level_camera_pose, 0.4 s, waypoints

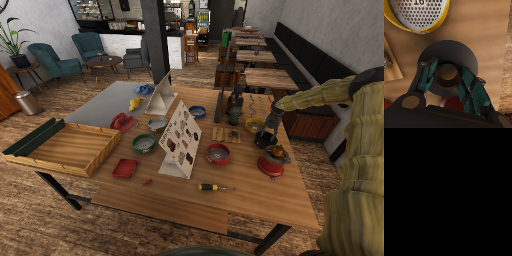R 503 727 787, 0 100 0, 79 0 -61, 55. Base. Head -16 40. Camera 818, 0 64 77, 100 0 0
R626682447500600500579500439055 B500500500 E500500

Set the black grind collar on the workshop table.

R626685446500600500579500439045
